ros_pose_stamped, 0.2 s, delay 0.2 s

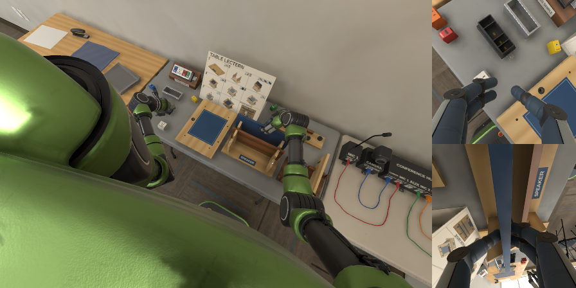R 616 47 934, -10 43 -90, -99 -5 9, 5, tips 0 -11 144, 12 12 146, -12 12 146. L 456 563 904, 28 22 -93, 73 -68 5, 21, tips 0 20 145, 12 -18 147, -12 -18 147. Base. Camera 87 32 1765, 35 20 -91, 50 -87 0
right_pose: {position: {x: 0.6156, y: 0.0470, z: 0.9337}, orientation: {x: -0.698, y: 0.679, z: 0.191, w: 0.122}}
right_gripper: {position: 0.0054}
right_thumb: {thumb_x: 0.0000, thumb_y: -0.0108, thumb_z: 0.1443}
right_index: {index_x: 0.0115, index_y: 0.0115, index_z: 0.1464}
right_middle: {middle_x: -0.0115, middle_y: 0.0118, middle_z: 0.1462}
left_pose: {position: {x: 0.4562, y: 0.5629, z: 0.9040}, orientation: {x: -0.900, y: -0.396, z: -0.175, w: 0.047}}
left_gripper: {position: 0.0209}
left_thumb: {thumb_x: 0.0000, thumb_y: 0.0196, thumb_z: 0.1453}
left_index: {index_x: 0.0115, index_y: -0.0184, index_z: 0.1466}
left_middle: {middle_x: -0.0115, middle_y: -0.0184, middle_z: 0.1466}
base: {forward: 0.0000, left: 0.0000, turn_left: 0.000}

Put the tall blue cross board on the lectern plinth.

right_pose: {position: {x: 0.6149, y: 0.0465, z: 0.8974}, orientation: {x: -0.698, y: 0.679, z: 0.191, w: 0.121}}
right_gripper: {position: 0.0000}
right_thumb: {thumb_x: 0.0000, thumb_y: 0.0153, thumb_z: 0.1293}
right_index: {index_x: 0.0115, index_y: -0.0153, index_z: 0.1315}
right_middle: {middle_x: -0.0115, middle_y: -0.0111, middle_z: 0.1342}
left_pose: {position: {x: 0.4560, y: 0.5627, z: 0.9042}, orientation: {x: -0.900, y: -0.396, z: -0.175, w: 0.047}}
left_gripper: {position: 0.0211}
left_thumb: {thumb_x: 0.0000, thumb_y: 0.0198, thumb_z: 0.1450}
left_index: {index_x: 0.0115, index_y: -0.0187, index_z: 0.1462}
left_middle: {middle_x: -0.0115, middle_y: -0.0187, middle_z: 0.1462}
